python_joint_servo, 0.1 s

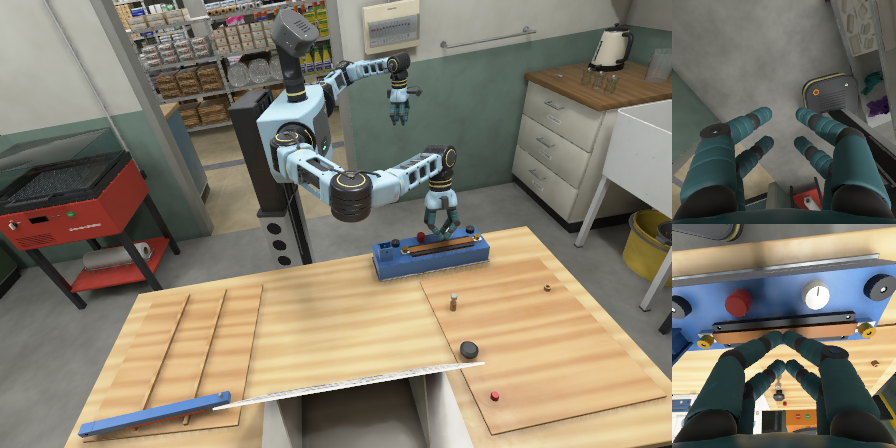R joints 84 51 -91 103 -106 95 -138, 485 -263 120, 5 -25 -97, 98 18 0, 0, tips 19 -8 132, 19 6 131, -19 9 132, -19 -6 132. L joints 94 87 -80 125 -82 101 -65, 363 340 233, 0 0 -100, -26 -97 0, 24, tips 18 20 131, 19 -20 131, -19 -19 131, -19 20 131. Torso joints 716. Base. Camera 394 -1060 770, -21 78 -60, 98 16 -14
right.servo_j([1.460, 0.883, -1.588, 1.789, -1.856, 1.657, -2.416])
right.gripper.move(0.000)
right.move_thumb(0.019, -0.008, 0.132)
right.move_index(0.019, 0.006, 0.131)
right.move_middle(-0.019, 0.009, 0.132)
right.move_ring(-0.019, -0.006, 0.132)
left.servo_j([1.640, 1.512, -1.401, 2.188, -1.425, 1.761, -1.142])
left.gripper.move(0.024)
left.move_thumb(0.018, 0.020, 0.131)
left.move_index(0.019, -0.020, 0.131)
left.move_middle(-0.019, -0.019, 0.131)
left.move_ring(-0.019, 0.020, 0.131)
torso.move(0.716)
base.move(0.000, 0.000, 0.000)

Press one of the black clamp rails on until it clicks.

right.servo_j([1.448, 0.905, -1.604, 1.820, -1.887, 1.628, -2.478])
right.move_thumb(0.019, -0.002, 0.130)
right.move_index(0.019, -0.001, 0.128)
right.move_middle(-0.019, 0.001, 0.129)
right.move_ring(-0.019, 0.002, 0.129)
left.gripper.move(0.023)
left.move_ring(-0.019, 0.019, 0.131)
